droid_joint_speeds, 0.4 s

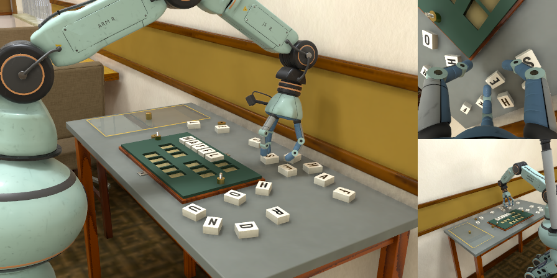R joints 25 50 67 -4 71 -22, 473 -266 60, -31 0 -95, 95 -2 -31, 61, tips 0 -38 147, 33 19 147, -33 19 147. Torso joints 240. Base. Camera -434 -941 498, 66 67 -34, 71 -71 0

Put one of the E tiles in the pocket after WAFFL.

[0.11, 0.25, -0.41, 0.16, 0.21, 0.37, 0.57, 0.000, 0.000, 0.000, 0.000, 0.000, 0.000, 0.000, 0.000, 0.000, 0.000, 0.000, 0.000, 0.000]
